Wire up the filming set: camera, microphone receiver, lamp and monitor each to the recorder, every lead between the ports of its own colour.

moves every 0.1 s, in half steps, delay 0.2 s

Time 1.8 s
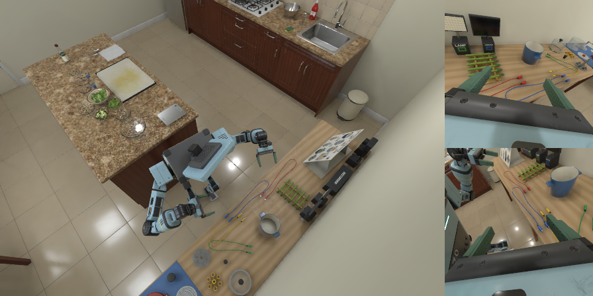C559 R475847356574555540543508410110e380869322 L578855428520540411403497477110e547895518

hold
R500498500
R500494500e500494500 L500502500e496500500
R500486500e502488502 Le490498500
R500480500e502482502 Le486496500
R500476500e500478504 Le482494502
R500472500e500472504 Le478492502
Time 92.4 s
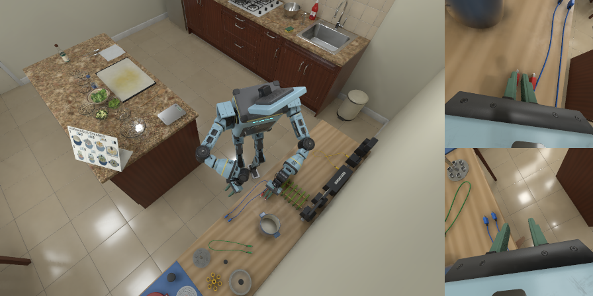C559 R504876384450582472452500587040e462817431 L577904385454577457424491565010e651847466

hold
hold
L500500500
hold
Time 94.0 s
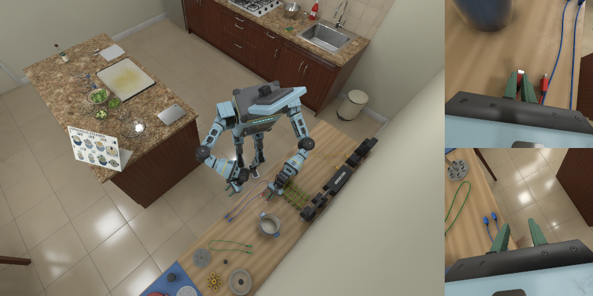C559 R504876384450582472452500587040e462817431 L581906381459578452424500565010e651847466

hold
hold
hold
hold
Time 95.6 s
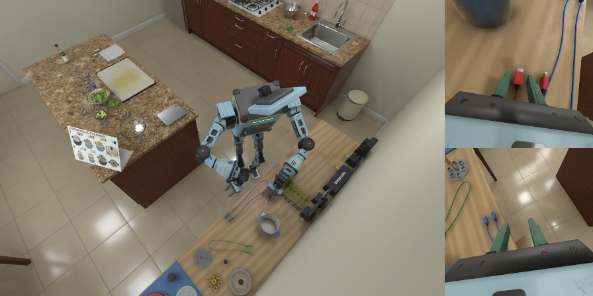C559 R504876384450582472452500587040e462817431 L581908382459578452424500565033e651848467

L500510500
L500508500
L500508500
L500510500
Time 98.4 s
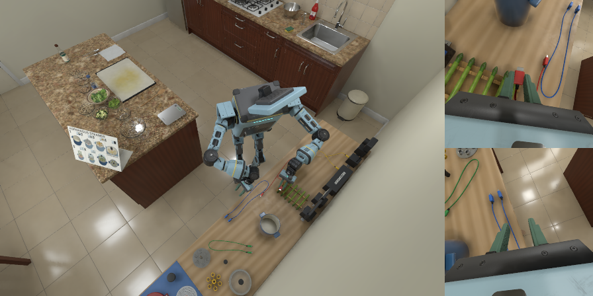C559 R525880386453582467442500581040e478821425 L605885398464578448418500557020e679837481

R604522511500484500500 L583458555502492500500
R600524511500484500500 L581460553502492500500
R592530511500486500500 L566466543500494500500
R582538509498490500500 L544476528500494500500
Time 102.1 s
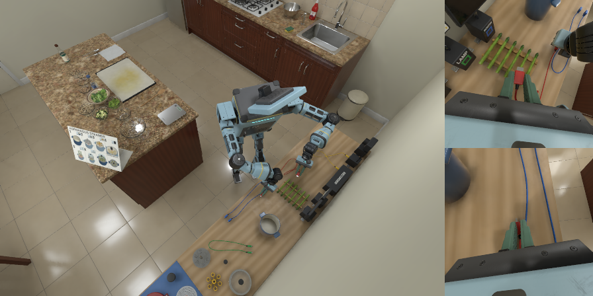C559 R570904392457582461425492565009e521836427 L634871417470578445412500548020e699827507

R510510492
R508510492
R506512492
R504510496
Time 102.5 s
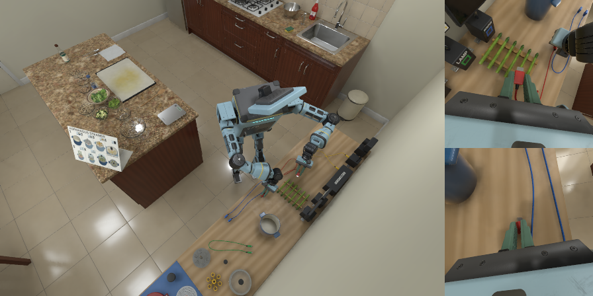C559 R572905390462582457424500566010e521836427 L634871417470578445412500548020e699827507

R502506502
R500502508
R500498506
hold
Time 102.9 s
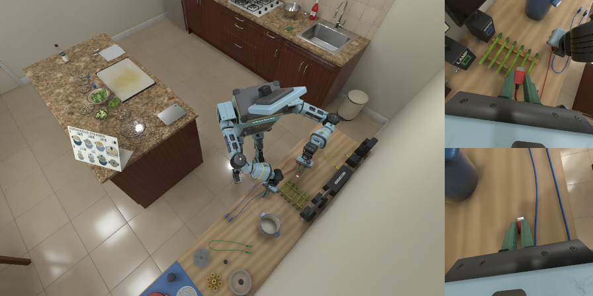C559 R573907389462582457425499566009e522837427 L634871417470578445412500548020e699827507

hold
hold
R500500500498500500524
hold
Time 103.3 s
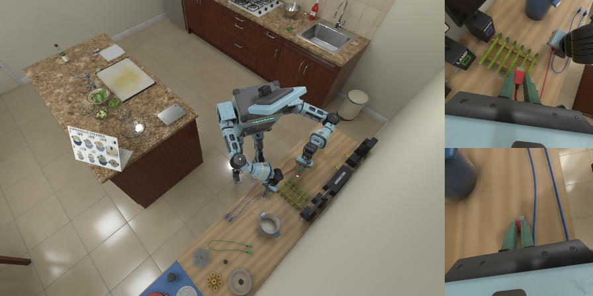C559 R573906390462582457424499566009e522837427 L634871417470578445412500548020e699827507

hold
hold
R500502500
R502508502
R502512502
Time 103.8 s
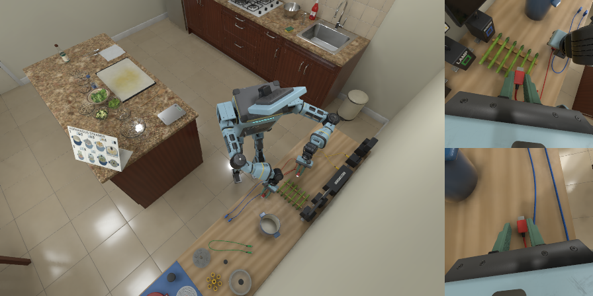C559 R573906390462582456424500565033e522837427 L634871417470578445412500548020e699827507

R500512502
R500510502
R500510502
R500508500
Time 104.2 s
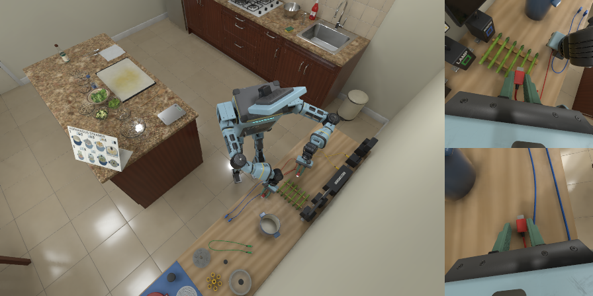C559 R573908390462582456424500566033e523838428 L634871417470578445412500548020e699827507

R500508500
R500510500
R500500500
hold
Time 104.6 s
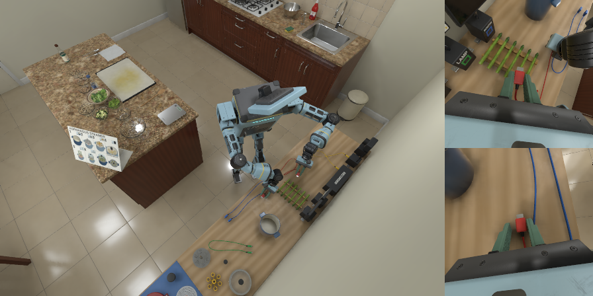C559 R574910390462581456424500566033e523839428 L634871417470578445412500548020e699827507

hold
hold
hold
hold
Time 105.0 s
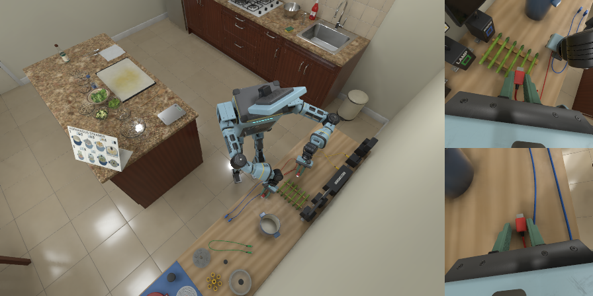C559 R574910390462582456424500565033e523839428 L634871417470578445412500548020e699827507

R500500500500500500467
hold
hold
hold
hold
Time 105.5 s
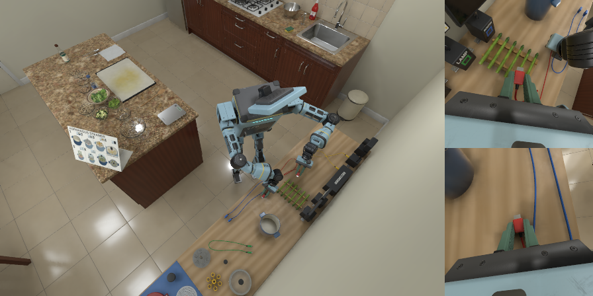C559 R574910390462582456424500566020e523839428 L634871417470578445412500548020e699827507

hold
R500482500 L500484500500496500500
R498460500500498500500 L502468500500492500500
R496434502500494500500 L502452500500488500500
R490420504502488500500 L502446500500486500500
R482406504500480500500 L506440498498484500500
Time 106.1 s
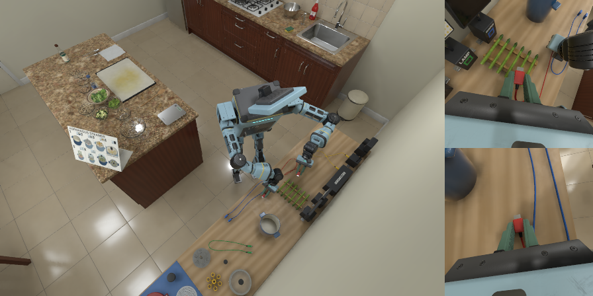C559 R573904390463582456424500565020e520835426 L634866417472578444410500544020e699826506

R472402504500472502500 L510442498498484500500
R464398506500470502500 L516440498498484500500
R460398510500472502500 L518442496500484500500
R458400512498476500500 L522444496500484500500e502470498
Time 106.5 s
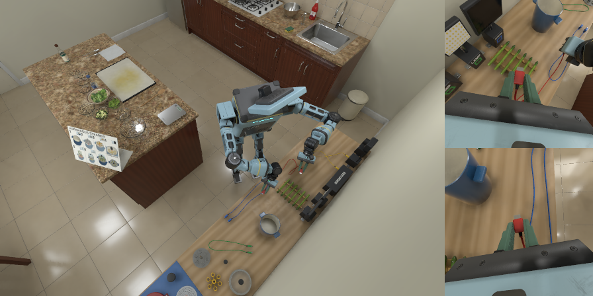C559 R570887391469581451415500553020e511826423 L635855416478577440406500535020e699822505

R456402510498478500500e430438501 L524444496498486500500
R454402510500478502500e430438507 L526444498498486502500
R454402512500478502500e432442511 L526444498500486500500
R454402512500480500500 L526446496500484500500
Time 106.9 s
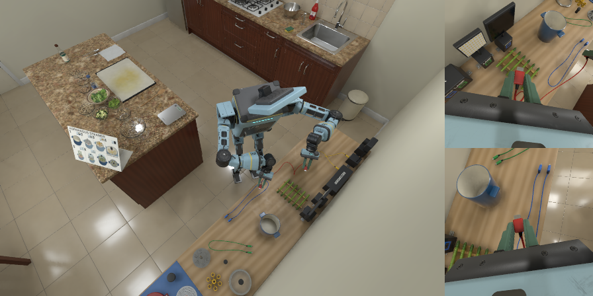C559 R559862393480581444406501534020e491809422 L640841416486577437403500523020e700815506

R454402512500480500500 L526446496498484500500
R454398512500478500500 L526442496498486500500
R454400512500478502500 L528444498500486500500
R454402512498480500500 L528446496500486500500
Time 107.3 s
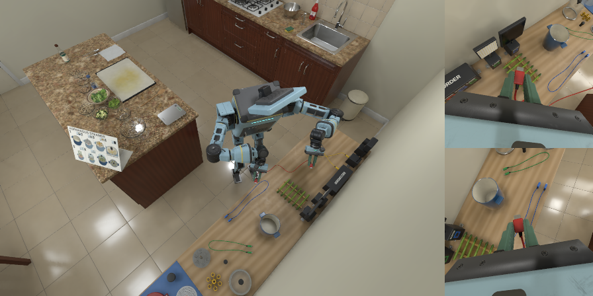C559 R551844395488580442402500521020e480802425 L645831415492576436401500513020e700812505

R456406512498480500500e446464533 L526448496498486500500
R466424510500484500500e456468530 L520458498498488500500
R476448506500488500500 L512470498500492500500
R488476502 L508488498500496500500
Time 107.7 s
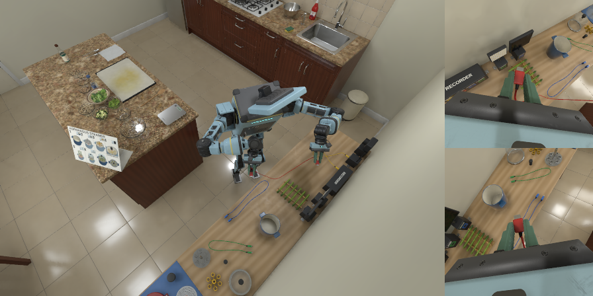C559 R541823398497580440400500505020e467794431 L651819414498576435400500503020e699807504

hold
hold
hold
hold
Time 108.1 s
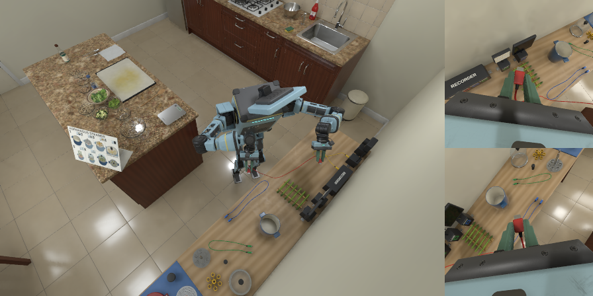C559 R538816398500580440400500499020e463791434 L653816414501576434400500499020e699805504

hold
L500500500
hold
hold
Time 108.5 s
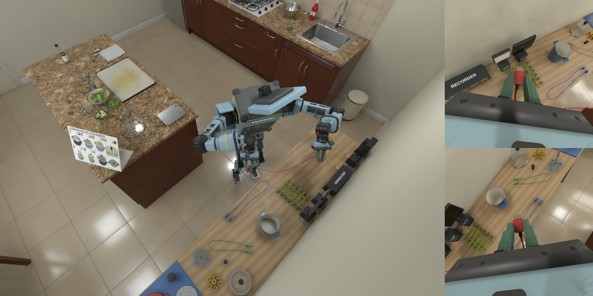C559 R538816398500580440400500500020e463791434 L653815414501575434400500499020e699805504

hold
hold
hold
hold
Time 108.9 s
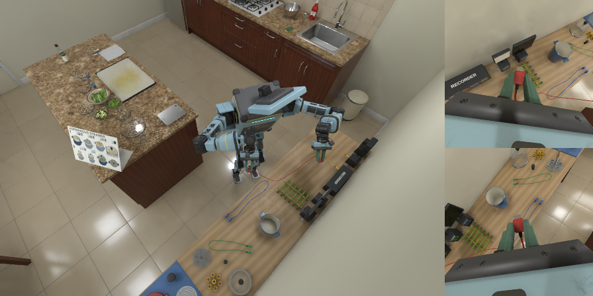C559 R538816398500580440400500500020e463791434 L653815414501575434400500499020e699805504

hold
hold
hold
hold
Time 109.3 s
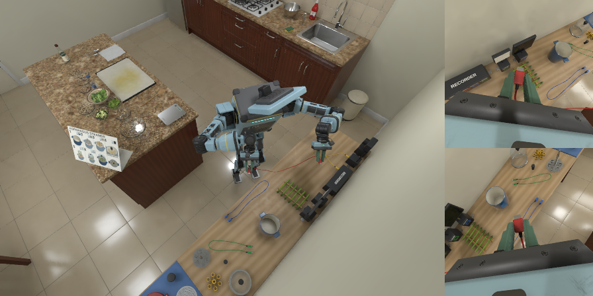C559 R538816398500580440400500500020e463791434 L653815414501575434400500499020e699805504

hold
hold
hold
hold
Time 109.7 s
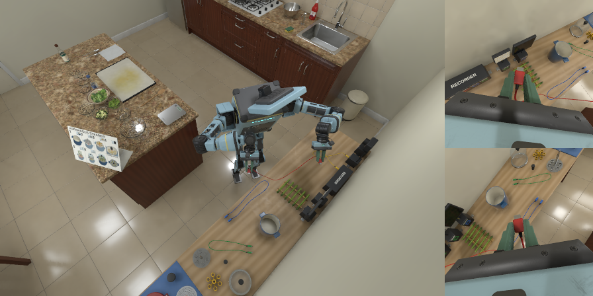C559 R538816398500580440400500500020e463791434 L653815414501575434400500499020e699805504

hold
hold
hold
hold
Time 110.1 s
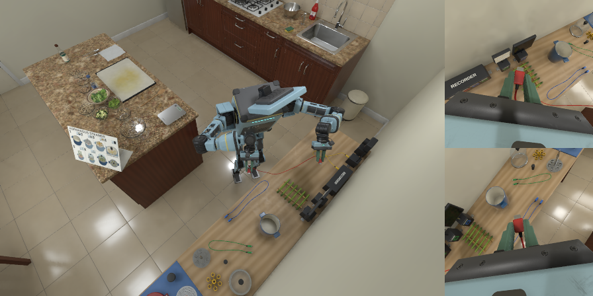C559 R538816398500580440400500500020e463791434 L653815414501575434400500499020e699805504

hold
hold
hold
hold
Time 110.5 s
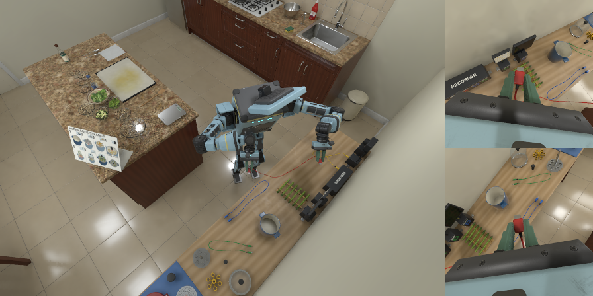C559 R538816398500580440400500500020e463791434 L653815414501575434400500499020e699805504

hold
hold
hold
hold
